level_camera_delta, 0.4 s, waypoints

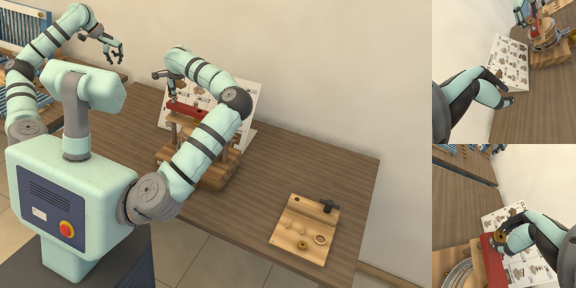R -126 639 1086, 0 100 0, -21 0 98, 24, tips 14 22 104, 20 59 105, 5 58 105. L -363 601 1247, -1 100 -1, -98 -1 -22, 6, tips 13 -26 104, 13 -53 105, 6 -36 62. Base. Camera 1720, 3 62 78, 100 -5 0

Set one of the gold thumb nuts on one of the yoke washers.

R501505501500500500485t502518494i499490498m500491497 L500500500500500500501t500500500i500500500m500500500 B500500500
